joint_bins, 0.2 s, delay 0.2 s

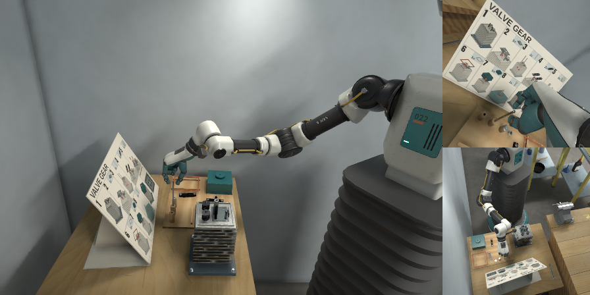R joints 14 41 86 20 -64 30, 505 -540 150, 6 -4 -100, 86 -50 7, 8, tips 15 30 125, 15 63 125, 6 44 75, -10 40 66, -21 39 59. Torso joints 401. Base. Camera 855 230 698, -52 -73 -43, -83 55 8

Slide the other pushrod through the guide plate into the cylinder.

128 128 128 128 128 128 0 128 133 128 129 124 128 128 128 128 128 128 128 128 128 128 128 128 128 128
